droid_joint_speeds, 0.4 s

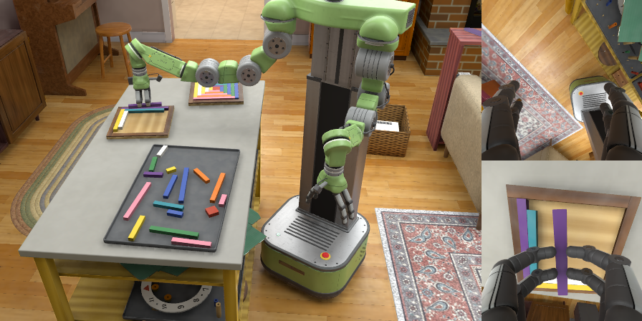R joints 61 41 32 41 117 151 14, 361 -700 884, 0 1 -100, 74 68 1, 12, tips 18 -14 130, 18 14 130, -18 14 130, -18 -14 131. L joints 8 -25 92 45 58 -146 129, 472 255 834, 0 1 -100, -19 -98 -1, 126, tips 18 74 147, 18 -74 147, -18 -74 147, -18 74 147. Torso joints 604. Base. Camera 1598 723 1848, -66 -49 -57, -58 81 -2

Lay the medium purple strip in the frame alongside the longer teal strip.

[0.16, 0.46, -0.50, -0.12, 0.29, -0.34, 0.33, 1.00, 0.000, 0.000, 0.000, 0.000, -0.003, 0.000, 0.000, 0.002, 0.002, 0.000, 0.000, 0.000, 0.00, 0.01, 0.00, 0.00, 0.00, 0.00, 0.00, 0.00, 0.000, 0.000, 0.000, 0.000, 0.000, 0.000, 0.000, 0.000, 0.000, 0.000, 0.000, 0.000, 0.000, 0.000, 0.000, 0.000]
